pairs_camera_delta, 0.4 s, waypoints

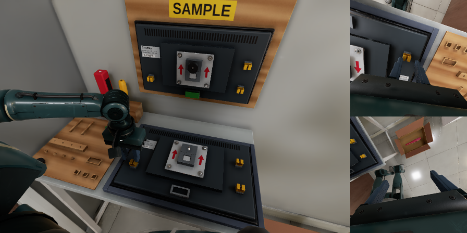R 409 137 167, 0 76 66, 91 27 -31, 110. L -143 130 539, 0 75 66, -98 -14 16, 31. Base. Head 24 41. Camera 530, 0 -75 -66

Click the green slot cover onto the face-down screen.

R: position x=+0 y=+0 z=+0 | L: position x=-66 y=-82 z=+60 rotation rx=+0.0 ry=-20.1 rz=-17.6 grip=+35
